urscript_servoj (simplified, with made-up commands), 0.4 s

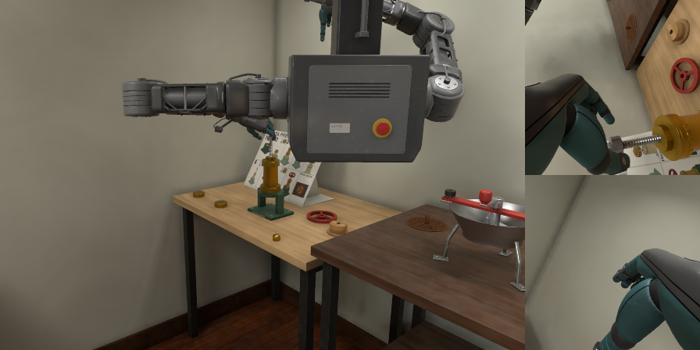R joints 125 16 -75 93 57 -102 80, 517 14 694, 52 1 -85, 84 -19 51, 96, tips 15 -12 123, 21 106 124, 4 106 125, -13 107 122. L joints 92 94 -100 131 -45 40 56, 426 228 307, 69 -37 -62, 45 89 -3, 28, tips 15 -18 125, 15 -76 125, 6 -44 74, -10 -41 65. Torso joints 407. Base. Camera -1128 221 564, 97 1 -25, 1 -100 0
right: servoj([2.1833, 0.2730, -1.3018, 1.6318, 0.9924, -1.7875, 1.4033])
right: rq_move(0)
right: set_thumb([0.015, -0.012, 0.123])
right: set_index([0.021, 0.106, 0.124])
right: set_middle([0.004, 0.106, 0.125])
right: set_ring([-0.013, 0.107, 0.122])
left: servoj([1.6079, 1.6370, -1.7415, 2.2783, -0.7785, 0.6920, 0.9779])
left: rq_move(182)
left: set_thumb([0.015, -0.018, 0.125])
left: set_index([0.015, -0.076, 0.125])
left: set_middle([0.006, -0.044, 0.074])
left: set_ring([-0.010, -0.041, 0.065])
set_torso([0.407])
set_base([0.000, 0.000, 0.0000])

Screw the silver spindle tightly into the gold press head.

left: servoj([1.6065, 1.6428, -1.7401, 2.2813, -0.7763, 0.6964, 0.9746])
left: rq_move(181)
left: set_index([0.016, -0.076, 0.125])
